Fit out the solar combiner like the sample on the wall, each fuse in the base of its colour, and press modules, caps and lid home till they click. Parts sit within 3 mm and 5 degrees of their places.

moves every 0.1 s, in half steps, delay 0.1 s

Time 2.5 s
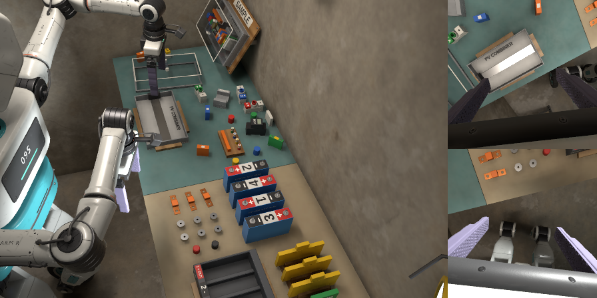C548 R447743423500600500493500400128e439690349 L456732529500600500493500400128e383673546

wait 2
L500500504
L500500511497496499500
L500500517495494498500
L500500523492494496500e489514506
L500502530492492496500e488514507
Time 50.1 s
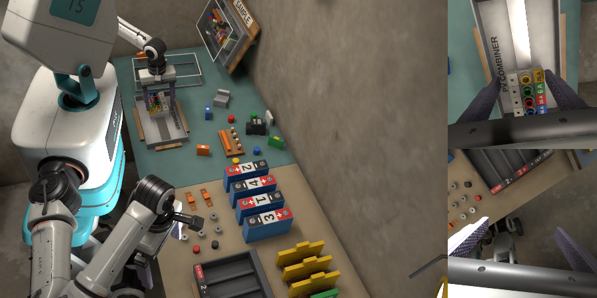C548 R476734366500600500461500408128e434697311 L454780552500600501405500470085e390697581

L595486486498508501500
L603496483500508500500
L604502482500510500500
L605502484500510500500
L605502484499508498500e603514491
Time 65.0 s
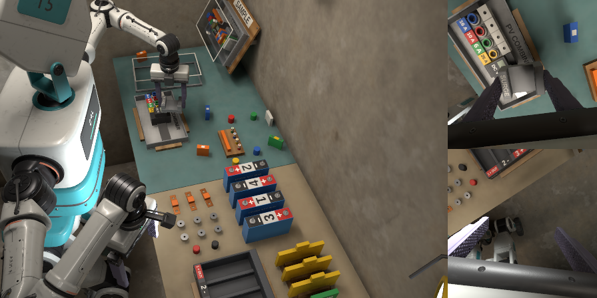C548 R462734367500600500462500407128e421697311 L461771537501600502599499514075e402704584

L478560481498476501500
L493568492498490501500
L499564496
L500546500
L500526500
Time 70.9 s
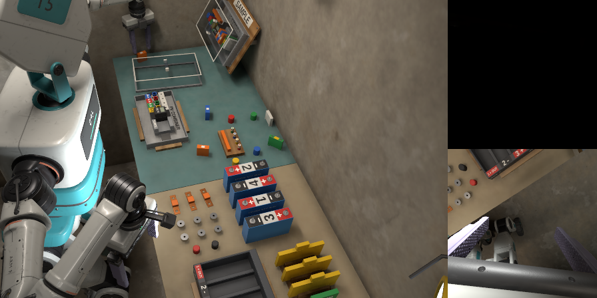C548 R462734367500600500462500407128e421697311 L422783643500600500581500559057e381698583

hold
L501518502
L499538503
L500542500
L499534498
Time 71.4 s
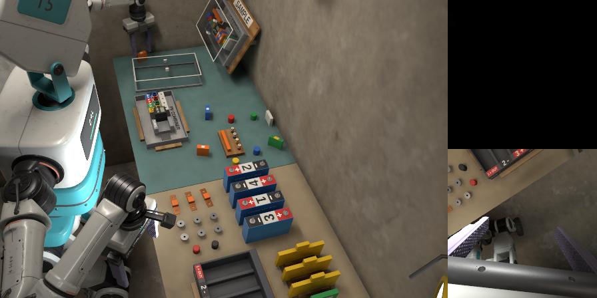C548 R462734367500600500462500407128e421697311 L422789644500600500581500559057e383699583

L500524500
L500512500
L500504500
hold
hold
L502500499500500500477
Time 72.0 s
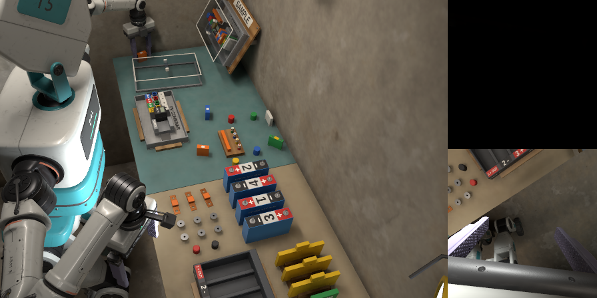C548 R462734367500600500462500407128e421697311 L422793643500600500581500559057e384700583

hold
L500500500
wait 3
L500498500
L500486500
L499470498
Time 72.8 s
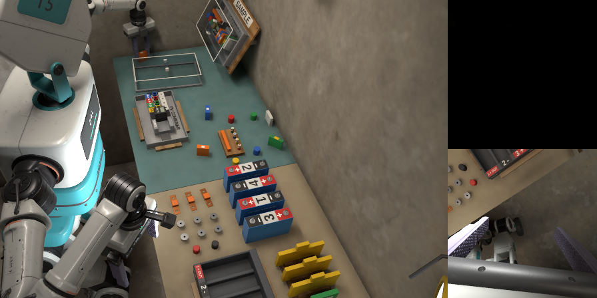C548 R462734367500600500462500407128e421697311 L422792643500600500581500559043e384700583

L502448493
L504428488
L510422469500502500500
L516430447500504500500e452484486
L523450425500506500500e455490487
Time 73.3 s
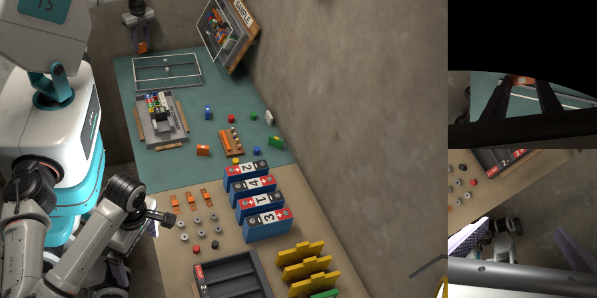C548 R462734367500600500462500407128e421697311 L423775638500600501582499558043e374695581

L529472410497508499500e461490487
L532488403497508499500e470486488
L534494398498508501500e477490489
L533498394498510501500
L533498394497510499500
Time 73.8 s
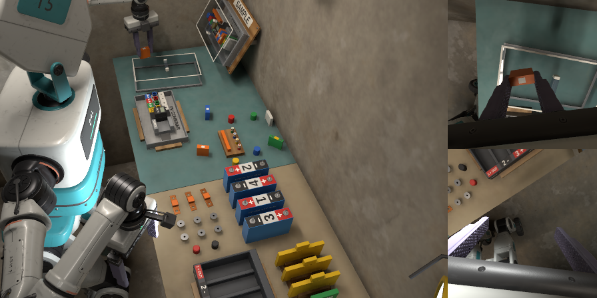C548 R462734367500600500462500407128e421697311 L432769613500600502586499552043e365692577

L536500395496508500500
L536500395496508501500
L536498395498510501500
L534498396497510499500
L534498396497508499500e528514513
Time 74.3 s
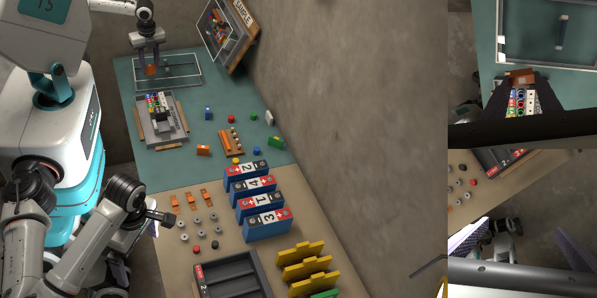C548 R462734367500600500462500407128e421697311 L441768584500600501590499544043e367691578

L534498396498508501500e540518517
L534498396498510501500e552522519
L534498396498508501500
L534498398497508499500
L533502398498508501500
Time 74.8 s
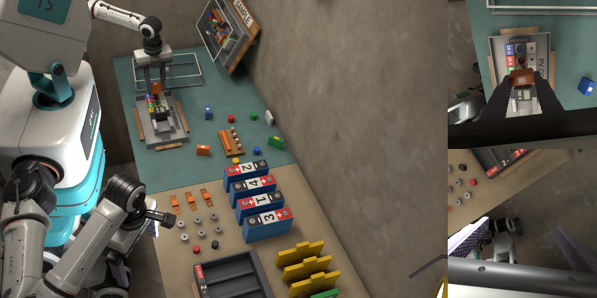C548 R462734367500600500462500407128e421697311 L450768555500600501593500537043e383697583

L529510410498508501500
L523522430500506500500
L514538458499504498500
L508550480
L502540493
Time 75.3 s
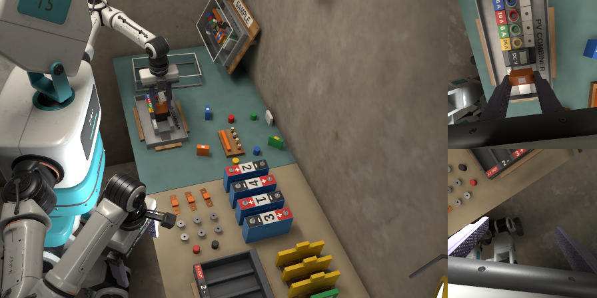C548 R462734367500600500462500407128e421697311 L456774536500600501595500531043e399704584

L500524500
L500512500
hold
L500498500
hold
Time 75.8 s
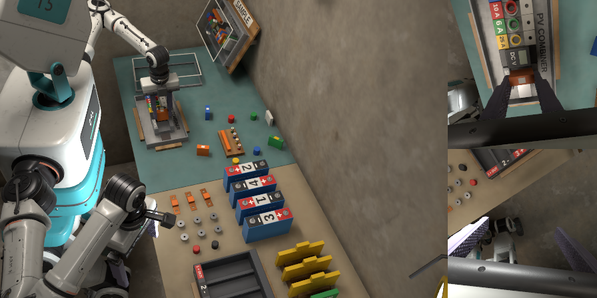C548 R462734367500600500462500407128e421697311 L456779536500600500595500531043e399704584

hold
hold
L496502506
L493506509
L494512507
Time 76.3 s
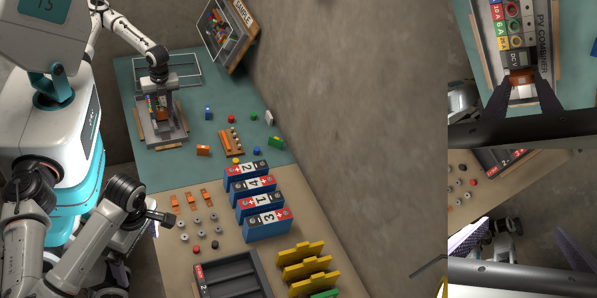C548 R462734367500600500462500407128e421697311 L455780537500600500595500531043e398703584

L499518503
L501522502
L500524500
L500526500
L500528500
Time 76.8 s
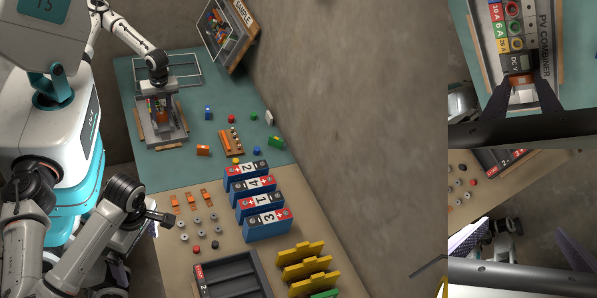C548 R462734367500600500462500407128e421697311 L455784537500600501595499531043e398704584

L500528500
L501534502
hold
L499524503
L499512503
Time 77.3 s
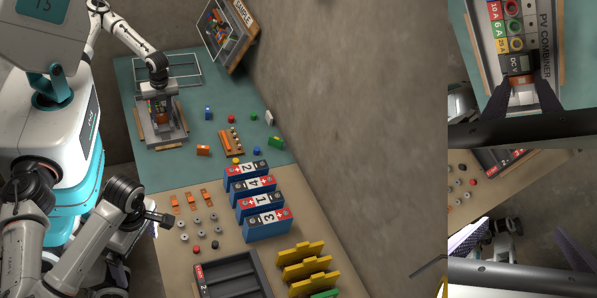C548 R462735366500600500462500407128e421697311 L455786537500600501595499531043e398704584

L499498503
L500496500
hold
hold
hold
L501496502500500500510
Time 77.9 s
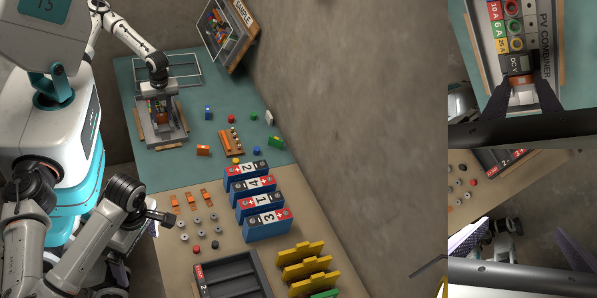C548 R462734367500600500462500407128e421697311 L455786537500600500595500531043e398704584

hold
hold
hold
L497498499
L499488498
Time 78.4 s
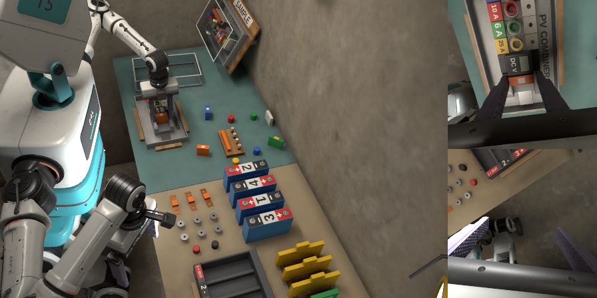C548 R462734367500600500462500407128e421697311 L455784537500600500595500531053e398704584

L503476501500504500500
L511464507500516500500
L523462511501530502505
L546474519501552502500
L564490528500572500500
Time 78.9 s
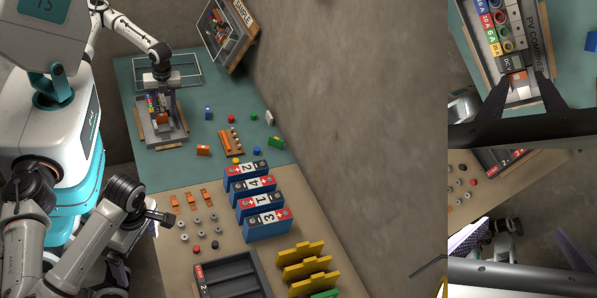C548 R462734367500600500462500407128e421697311 L461777540500600500600500507058e401704584

L571502531500584500500
L574508532500588500500
L575512534500590500500e550512492
L575516534502590499500e551514487
L576516533501590497500e552518485
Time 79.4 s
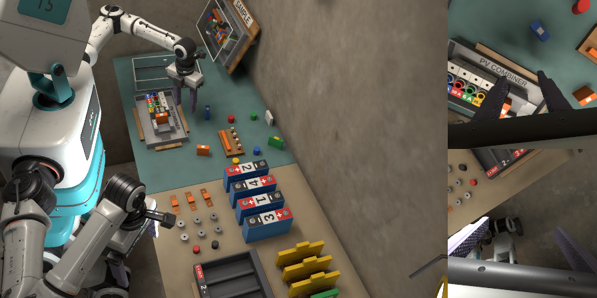C548 R462734367500600500462500407128e421697311 L481779549499600500573500431058e414709582

L572520533501590497500e549516484
L570516534501584497500e545516483
L562514528502576499500e549508482
L544512520502554499500e531508486
L528506511501532497500e516506492
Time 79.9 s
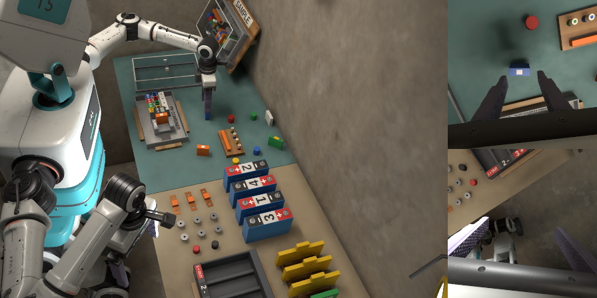C548 R462734367500600500462500407128e421697311 L499783556499600500510500400058e427713577

L510502505501514497500
L503500501502504499500
hold
L500502500500500500500
hold
L498504501
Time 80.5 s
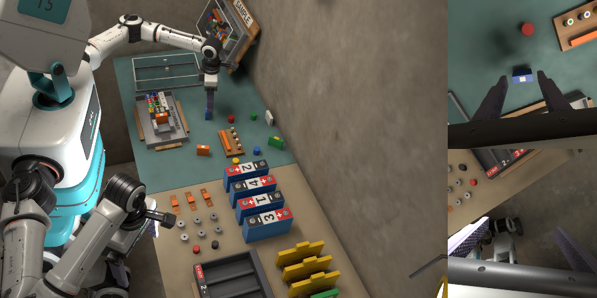C548 R462734367500600500462500407128e421697311 L500783557500600500503500400058e428713576

L498518501
L496534501
L496540501
L498534501
L500522500
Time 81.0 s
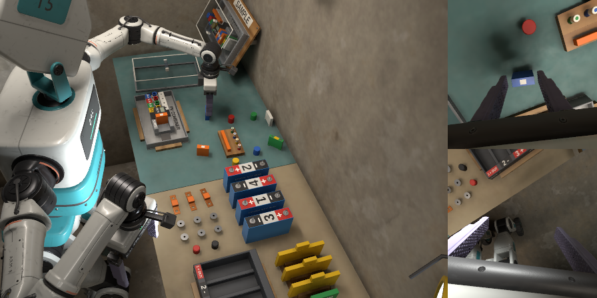C548 R462734367500600500462500407128e421697311 L499790557500600500503500400058e427715576

L502512499499500498477
hold
hold
L500500500
hold
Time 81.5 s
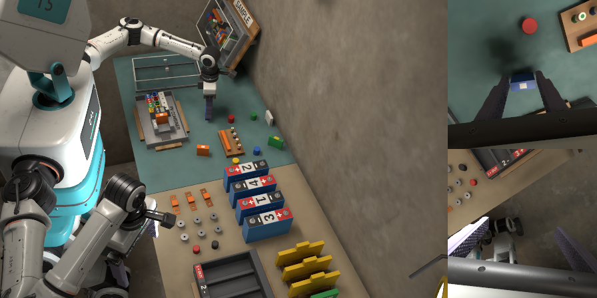C548 R462734367500600500462500407128e421697311 L499793557500600500503500400043e427716576

hold
L500498500
L500486500500500500490
L499470498500502500500
L486454492501510502500
L473444484501522502500
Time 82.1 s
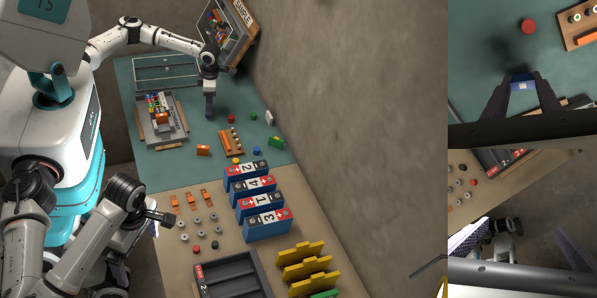C548 R462734367500600500462500407128e421697311 L498787556500600500500500400043e426714577

L451446471500542500500
L431454457498562501500
L418460452498572501500
L414464447499574503500
L411470446501576502500
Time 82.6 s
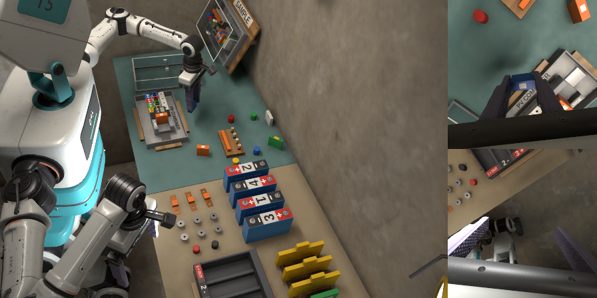C548 R462734367500600500462500407128e421697311 L480774545501600500446501416043e413708582

L411476446501578502500
L417488448499574503500
L425504453499566503500
L445526467499548503500
L467540480499528503500
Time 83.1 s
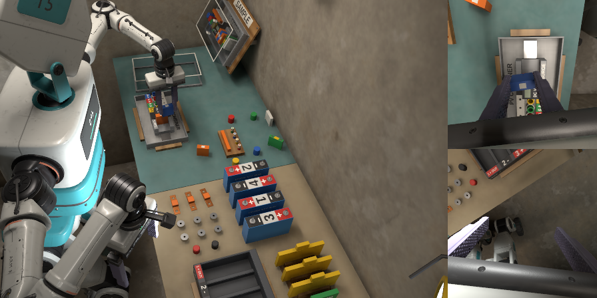C548 R462734367500600500462500407128e421697311 L459773533500600501407501464043e404705584

L486536490498512501500
L497524497
L500510500
hold
L500500500
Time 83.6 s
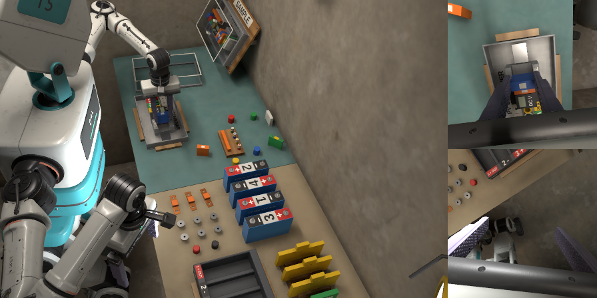C548 R462734367500600500462500407128e421697311 L457779532500600500405500469043e403706584

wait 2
L498502505
L495506510500502500500
L496512508
L499518503
L501522502
L501524502
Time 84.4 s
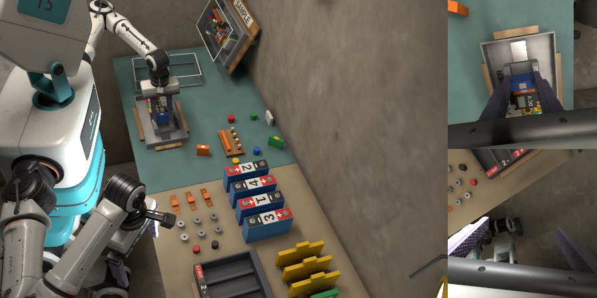C548 R462734367500600500462500407128e421697311 L456782533500600500405500470043e402706584

L499526503
L499530503
L499528503
L499534503
L499534503
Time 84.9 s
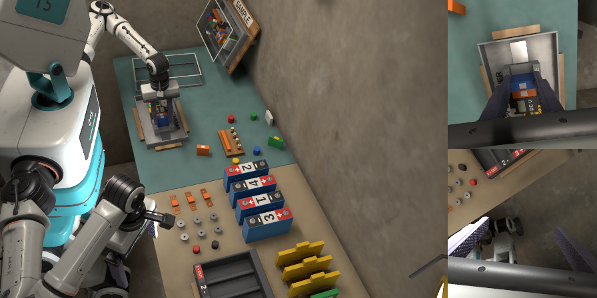C548 R462735366500600500462500407128e421697311 L456786533501600500405501470043e402706584

L499524503
L499512503
L499498503
L499496503
hold
